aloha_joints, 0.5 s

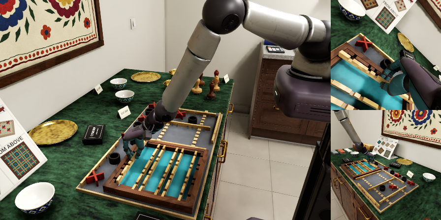R joints -38 75 -22 88 11 -14 25, 609 182 66, 4 -3 -100, 100 3 4, 3, tips 15 38 124, 24 56 125, 7 55 126, -10 43 56, -21 40 55. Torso joints 891. Base. Camera 256 861 643, 28 -84 -46, -95 -32 -1
[-0.671, 1.305, -0.386, 1.527, 0.187, -0.239, 0.441, 0.03, 0.015, 0.038, 0.124, 0.024, 0.056, 0.125, 0.007, 0.055, 0.126, -0.010, 0.043, 0.056, -0.021, 0.040, 0.055, 0.891, 0.000, 0.000, 0.000]

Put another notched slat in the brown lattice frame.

[-0.665, 1.325, -0.380, 1.512, 0.184, -0.249, 0.451, 0.00, 0.017, 0.055, 0.118, 0.022, 0.048, 0.122, 0.006, 0.045, 0.121, -0.010, 0.042, 0.056, -0.020, 0.040, 0.055, 0.891, 0.000, 0.000, 0.000]
